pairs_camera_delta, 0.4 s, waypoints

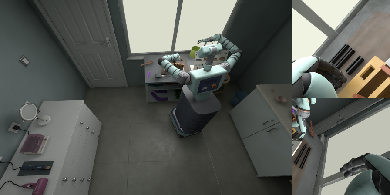R 704 -679 1567, -17 25 95, -93 -37 -7, 72, tips 13 -3 105, 17 81 105, 4 82 105. L 392 -483 1718, 3 58 81, 2 81 -58, 33, tips 13 -16 104, 18 -62 105, 4 -62 105. Base. Camera 1996, -4 -57 -82

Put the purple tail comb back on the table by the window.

R: position x=+0 y=+0 z=+0 grip=-1 thumb thumb_x=+0 thumb_y=+0 thumb_z=+0 index index_x=+0 index_y=+0 index_z=+0 middle middle_x=+0 middle_y=+0 middle_z=+0 | L: position x=-2 y=-36 z=-52 rotation rx=+0.0 ry=+0.0 rz=+0.1 grip=+1 thumb thumb_x=+0 thumb_y=+0 thumb_z=+0 index index_x=+0 index_y=+0 index_z=+0 middle middle_x=+0 middle_y=+0 middle_z=+0 | base forward=+0 left=+0 turn_left=+0.0
